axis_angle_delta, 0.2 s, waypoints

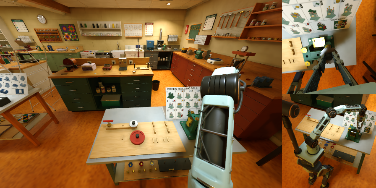R 564 -311 214, 2 0 -100, 29 -96 1, 27. Base. Camera 10 143 679, 84 8 -54, 9 -100 0

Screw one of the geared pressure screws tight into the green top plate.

position: -0.3 0.1 0.0; rotation: 0.02 0.02 -1.00 26.0; gripper: 1.7
base: 0.0 0.0 0.0
